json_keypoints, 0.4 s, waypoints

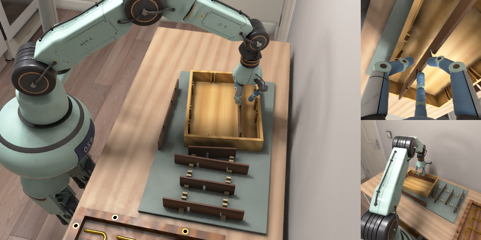R 584 220 100, -1 -1 -100, -99 -13 1, 32, tips 0 -24 147, 20 11 146, -22 12 147. Base. Camera 577 -768 1024, -14 67 -73, 98 21 0
{"arm": {"points": [585.3, 220.6, 219.8, 609.8, 223.3, 99.5, 558.3, 216.6, 100.1], "thumb": [0.0, -24.4, 146.6], "index": [19.7, 11.3, 145.7], "middle": [-21.7, 12.0, 146.6]}, "base": [0.0, 0.0, 0.000]}

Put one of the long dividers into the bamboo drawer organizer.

{"arm": {"points": [585.7, 221.7, 192.4, 610.8, 224.4, 72.1, 558.5, 217.6, 72.6], "thumb": [0.0, -24.7, 146.8], "index": [21.9, 12.6, 147.9], "middle": [-21.3, 12.1, 146.8]}, "base": [-0.1, 0.0, 0.000]}
